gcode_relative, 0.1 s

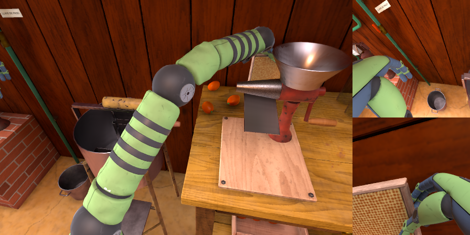R 333 -1069 1047, -8 -73 -68, 92 -32 23, 45, tips 15 11 146, 23 71 144, 6 71 143. L 569 -69 1111, 0 0 -100, -100 0 0, 118, tips 15 27 141, 23 -110 144, 6 -110 144. Camera -238 -352 1440, 70 -30 -65, -44 -89 -6

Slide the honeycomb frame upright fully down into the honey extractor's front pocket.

T1 G91 G1 X0.0 Y0.0 Z0.0 A0.0 B0.0 C0.0 S39.9
T1 M100 (thumb) -0.1 4.2 0.0
T1 M100 (index) -0.3 -4.6 -0.3
T1 M100 (middle) 0.0 -4.2 -0.1
